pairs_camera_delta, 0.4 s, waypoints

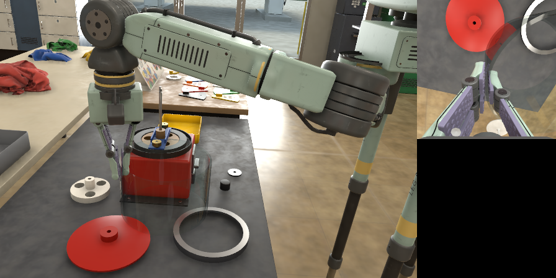R -159 48 622, -5 91 42, 97 -5 23, 3. Base. Camera 554, 6 -91 -42

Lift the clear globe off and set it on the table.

position x=+8 y=+76 z=-47 rotation rx=+0.5 ry=-8.4 rz=-4.8 grip=-3 | base forward=+0 left=+0 turn_left=+0.0
